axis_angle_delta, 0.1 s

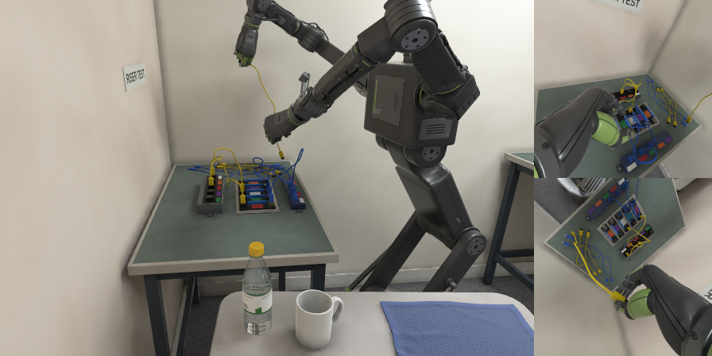R 484 -433 489, 19 -78 -60, 18 63 -76, 7, tips 15 36 125, 24 59 125, 6 58 126, -10 43 56, -22 42 51. L 451 -33 282, -29 -69 -67, -94 33 6, 15, tips 15 -26 124, 15 -68 125, 7 -43 74, -10 -40 66, -22 -39 60. Base. Camera 758 1036 553, -23 -91 -35, -97 24 -1

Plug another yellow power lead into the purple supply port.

right position: -0.2 0.5 2.3; rotation: -0.48 -0.87 0.13 7.7; gripper: 0.0; thumb: 0.1 1.3 -0.4; index: -0.1 -0.6 -0.2; middle: -0.1 -0.6 -0.3; ring: 0.0 -0.1 0.1; little: 0.0 0.0 0.0
left position: 0.0 0.0 0.0; rotation: -0.66 -0.45 0.60 0.1; gripper: 1.5; thumb: 0.0 0.0 0.0; index: 0.0 0.0 0.0; middle: 0.0 0.0 -0.1; little: 0.0 0.0 0.0
base: 0.0 0.0 0.0
